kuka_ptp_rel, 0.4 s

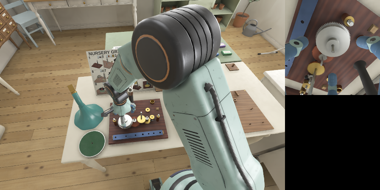R joints -32 33 110 -6 32 39, 384 252 108, -1 0 -100, 100 -4 -1, 88, tips 0 -52 147, 45 26 147, -45 26 147. Torso joints 304. Base. Head -8 54. Camera 43 200 759, 58 -8 -81, -14 -99 0

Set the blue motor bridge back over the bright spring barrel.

PTP_REL {A1 0.83, A2 -10.03, A3 8.94, A4 -0.35, A5 0.71, A6 -1.12}
GRIP(48.3)
SET_thumb({thumb_x 0.0, thumb_y 16.1, thumb_z 0.1})
SET_index({index_x -14.1, index_y -7.6, index_z 0.1})
SET_middle({middle_x 12.6, middle_y -7.4, middle_z 0.1})
